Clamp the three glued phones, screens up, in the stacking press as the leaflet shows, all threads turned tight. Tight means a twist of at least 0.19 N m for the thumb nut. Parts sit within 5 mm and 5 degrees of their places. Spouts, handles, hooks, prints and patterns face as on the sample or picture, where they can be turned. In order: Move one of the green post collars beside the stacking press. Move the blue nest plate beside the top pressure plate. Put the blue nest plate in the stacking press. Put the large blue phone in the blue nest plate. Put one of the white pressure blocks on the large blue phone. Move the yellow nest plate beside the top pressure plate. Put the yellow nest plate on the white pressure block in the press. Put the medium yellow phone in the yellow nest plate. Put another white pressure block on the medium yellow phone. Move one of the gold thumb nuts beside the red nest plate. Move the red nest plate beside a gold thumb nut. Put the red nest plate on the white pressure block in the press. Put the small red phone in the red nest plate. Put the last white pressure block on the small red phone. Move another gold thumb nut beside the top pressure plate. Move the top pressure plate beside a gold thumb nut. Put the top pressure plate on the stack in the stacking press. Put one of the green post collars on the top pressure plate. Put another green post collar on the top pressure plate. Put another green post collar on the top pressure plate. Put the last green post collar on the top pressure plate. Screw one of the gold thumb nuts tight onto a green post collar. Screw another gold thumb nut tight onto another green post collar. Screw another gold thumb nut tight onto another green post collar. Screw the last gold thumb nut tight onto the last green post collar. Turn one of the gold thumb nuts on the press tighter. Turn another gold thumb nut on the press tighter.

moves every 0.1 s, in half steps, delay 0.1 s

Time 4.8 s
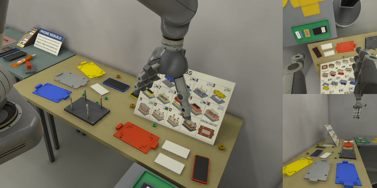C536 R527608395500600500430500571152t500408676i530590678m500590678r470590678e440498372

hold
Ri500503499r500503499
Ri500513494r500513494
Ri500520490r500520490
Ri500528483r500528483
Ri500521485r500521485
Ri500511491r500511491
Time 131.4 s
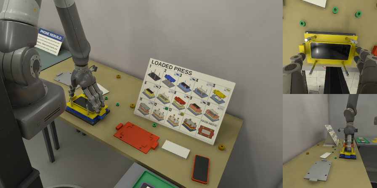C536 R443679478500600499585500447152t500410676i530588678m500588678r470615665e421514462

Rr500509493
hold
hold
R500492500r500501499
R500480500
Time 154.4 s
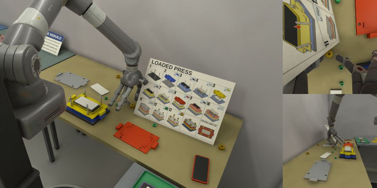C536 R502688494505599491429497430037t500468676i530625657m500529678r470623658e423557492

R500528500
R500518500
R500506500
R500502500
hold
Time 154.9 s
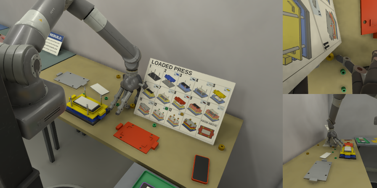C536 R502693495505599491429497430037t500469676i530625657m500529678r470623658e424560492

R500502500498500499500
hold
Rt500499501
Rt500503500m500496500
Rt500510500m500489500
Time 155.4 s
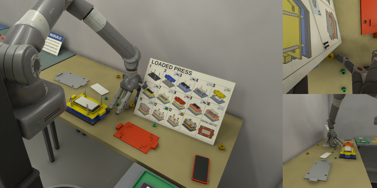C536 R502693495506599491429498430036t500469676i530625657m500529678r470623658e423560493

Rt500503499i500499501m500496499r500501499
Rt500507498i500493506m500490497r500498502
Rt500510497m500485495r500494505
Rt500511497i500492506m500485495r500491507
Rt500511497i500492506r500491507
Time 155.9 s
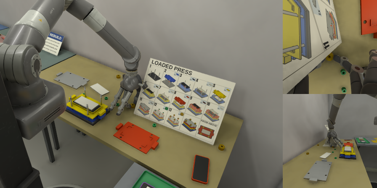C536 R502694495506599491429498430022t500475675i530618662m500520677r470616665e423560493

Ri500492506m500486495r500494504
Rt500509498i500492505m500488496r500497502
Rt500505499i500492505m500494498
Rt500504499i500492505
R500500500t500506498i500492505m500491497
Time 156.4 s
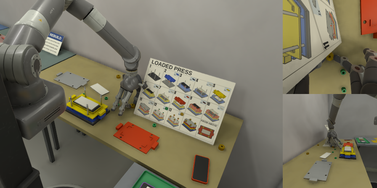C536 R502693495506599491429498430022t500476675i530606671m500521677r470606672e423560493

R500492497t500507498i500492505m500489496
R498480496t500506498i500494503m500491497r500502499
R493464485500498500500t500504499m500494498
R485456470500494500500i500499500r500503498
R476458444499488502500i500499500
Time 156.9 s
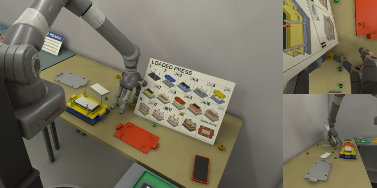C536 R500687491506599491431498428022t500475675i530597675m500521677r470607671e421553490

R473466423499486502500t500506499i500498500m500492498
R490476413499486502500t500507498i500498501m500490497
R512486406500486500500t500508497m500488496
R535494407500490500500t500509497m500486496r500499500
R552496412499492502500t500510497m500485495
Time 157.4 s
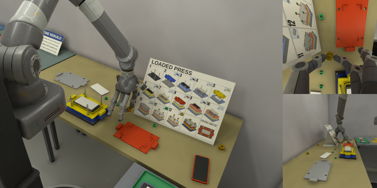C536 R500681468507599492440498420022t500476675i530595676m500521677r470608670e429539483

R561498416499494502500i500499500r500498501
R565502416498494499500t500511496m500484494r500494503
R569504419498494499500
R570504424500496500500
R571504425500496500500r500495503
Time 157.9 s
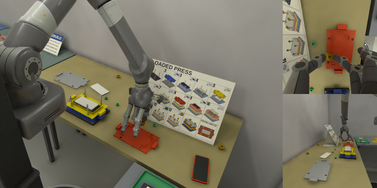C536 R518682445507599492445497416021t500476675i530594676m500521677r470602673e452539475

R571504425500496500500
R572504428500496497500
R568508430500494497500
R554518443
R537528460
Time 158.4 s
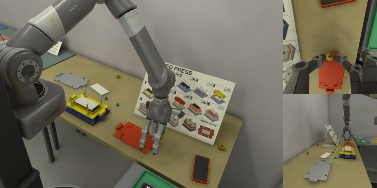C536 R537684426508599493449497414021t500476675i530594676m500521677r470598676e472544465

R520526482
R507520493
R501510498
R500504500501498498500t500508498m500489497
Rt500505499m500494498r500500499
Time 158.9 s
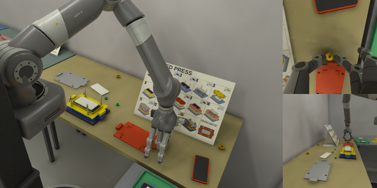C536 R540689423508599493449498414021t500476675i530594676m500521677r470598676e476548463

Ri500501500r500501499
Ri500502499r500501499
Ri500502499r500499500
R500500500
R500506500
R500514500
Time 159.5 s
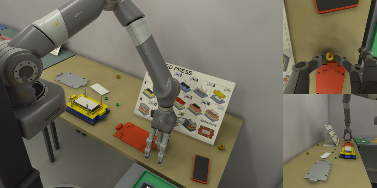C536 R539690423508599493450498414022t500476676i530596675m500522678r470596675e477548463

R500518500i500501500r500501500
R500516500
Rt500506498m500491497
Rt500507498i500498501m500489497r500498500
Rt500508497m500487496r500498501
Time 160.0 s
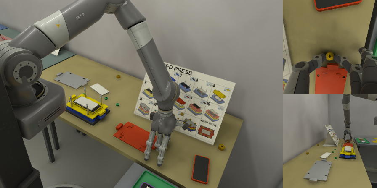C536 R539693423508599493449498414022t500476676i530596676m500521678r470596676e478550462

Rt500510497i500498501m500486495
Rt500508497m500489496
R500500500t500503499i500501500m500496499
Rt500499500m500501500
Rt500497500m500502500r500500499
Rt500496500m500503500
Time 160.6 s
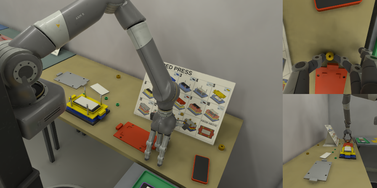C536 R539693423508599493450498414025t500475676i530597676m500523678r470595676e478550462

Rt500495500m500504500
Rt500495500i500513492m500506500r500513493
Ri500520487r500517491
Ri500520487r500521487
Ri500514490
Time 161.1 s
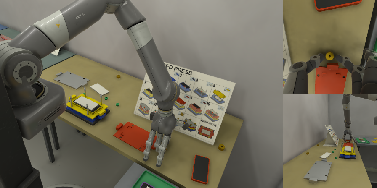C536 R539693423508599493450498414037t500469676i530614665m500529678r470611667e478550462

Ri500509493r500511492
Ri500506495r500507495
Rr500505496
hold
Rr500502499
hold
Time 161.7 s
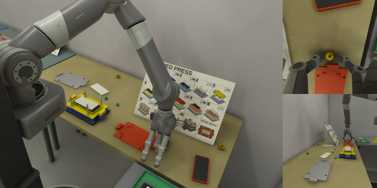C536 R539693423508599493450498414037t500469676i530624658m500529678r470624657e478550462

R499492502499494502500
R499486502499486502500t500496500m500504500
R499482502499472502500t500494500m500506500
R496480502498458503500m500505500
R495480504495442507500
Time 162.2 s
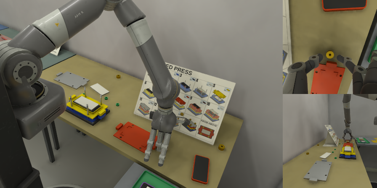C536 R539689424508599493469496405047t500464676i530624657m500534678r470624658e477545460

R493482503495428507500
R493484503497418508500
R492484501497414508500
R492486501497414508500
R492488501497414508500
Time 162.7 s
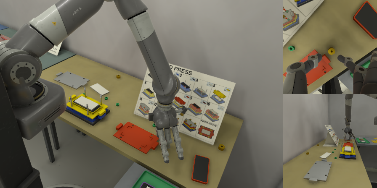C536 R537685425506600495544493410049t500463676i530624657m500535678r470624658e479536449

R492490501497414508500
R490494500498414506500
R490496500498414506500
R491496499498414506500
R491498499498414506500
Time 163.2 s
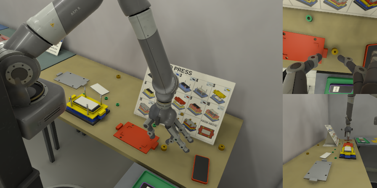C536 R534683425504600497596496473049t500463676i530624657m500535678r470624658e482529437

R491498499499414504500
R490500500499414504500
R492502501499414504500
R492502501501416506500
R493502500502424504500
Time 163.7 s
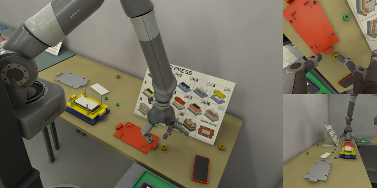C536 R532683425501600499585500553049t500463676i530624657m500535678r470624658e485527425

R493504500502436501500
R494508501502450501500
R496510502500466503500
R498510499499482502500
R500506500500492500500
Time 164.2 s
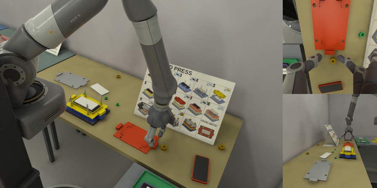C536 R531685425500600500555500583049t500463676i530624657m500535678r470624658e487528420

R500502500
hold
hold
hold
R500508500
R500518500
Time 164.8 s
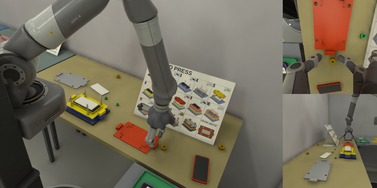C536 R531686425500600500554500584049t500463676i530624657m500535678r470624658e488528419

R500528500
R501532498
R501526498
R498516499
R499506502
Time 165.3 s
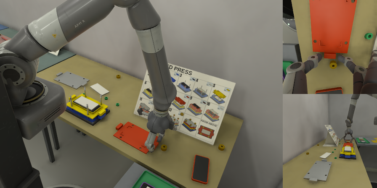C536 R531693425500600500554500584049t500463676i530624657m500535678r470624658e492533420

hold
R500500500
hold
Rt500504500m500496500
Rt500505500m500495500
Rt500505500m500495500
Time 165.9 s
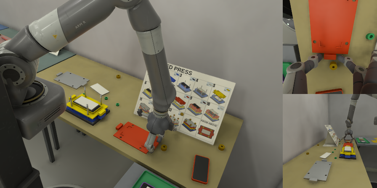C536 R531693425500600500554500584046t500464676i530624657m500533678r470624658e492534420

Rt500505500m500495500
Rt500505500m500495500
Rt500505500m500499500
Rt500504499m500494498
Rt500510496i500496504m500483494r500497502
Rt500517494i500493506m500472490r500494505
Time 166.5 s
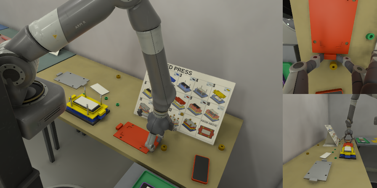C536 R531693425500600500554500584036t500470676i530624657m500529678r470624658e492534420

Rt500518494i500493506m500470489r500491507
Rt500518494i500492506r500493505
Ri500492506r500495503
Rt500519494i500492506r500499501
Ri500492505r500501499
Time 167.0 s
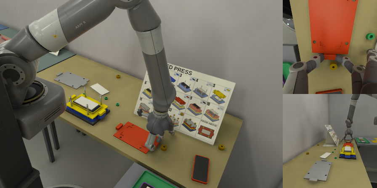C536 R531693425500600500554500584033t500471675i530614666m500527678r470607671e492534420

hold
Ri500496503
Ri500494503
Ri500496502
R500498500i500502499r500505497
